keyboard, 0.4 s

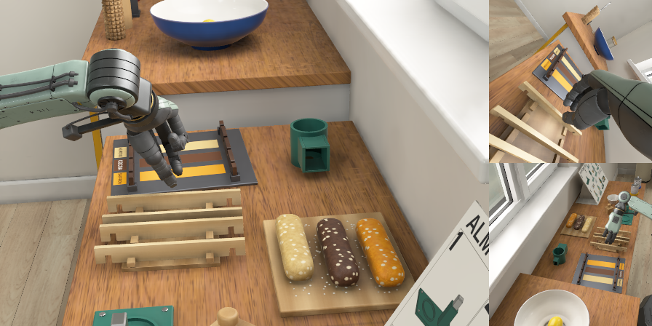R -149 556 1124, 31 95 7, -5 -6 100, 12, tips 19 41 149, 31 72 150, 8 71 150, -14 48 79. Camera 1433, -2 44 90, 100 4 0

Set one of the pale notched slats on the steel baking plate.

> f12
